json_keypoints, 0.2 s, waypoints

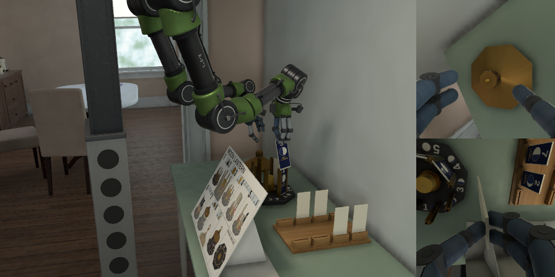R 504 -37 273, -8 -17 -98, 7 -98 17, 0, tips 0 -7 145, 12 8 146, -12 8 147. L 598 362 179, 48 13 -87, -60 -67 -43, 59, tips 0 39 145, 12 -38 146, -12 -38 146. Base. Camera -138 -1228 682, 28 92 -29, 95 -30 -2
{"right": {"points": [513.2, -16.4, 391.3, 503.5, -27.5, 271.8, 504.9, -47.1, 275.2], "thumb": [0.0, -6.8, 145.1], "index": [11.5, 8.2, 146.1], "middle": [-11.5, 7.6, 146.5]}, "left": {"points": [540.8, 346.6, 283.3, 574.5, 335.7, 162.0, 622.0, 389.2, 196.3], "thumb": [0.0, 38.5, 145.1], "index": [11.5, -37.9, 146.5], "middle": [-11.5, -37.9, 146.5]}, "base": [0.0, 0.0, 0.000]}

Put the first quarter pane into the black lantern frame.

{"right": {"points": [534.2, 18.4, 383.6, 505.9, 20.7, 266.6, 502.1, 1.2, 268.8], "thumb": [0.0, 7.4, 138.1], "index": [11.5, -2.3, 141.4], "middle": [-11.5, -4.5, 141.2]}, "left": {"points": [540.6, 346.9, 283.2, 574.5, 335.9, 161.9, 621.9, 389.5, 196.3], "thumb": [0.0, 38.8, 145.2], "index": [11.5, -38.4, 146.5], "middle": [-11.5, -38.4, 146.5]}, "base": [0.1, -0.2, 0.000]}
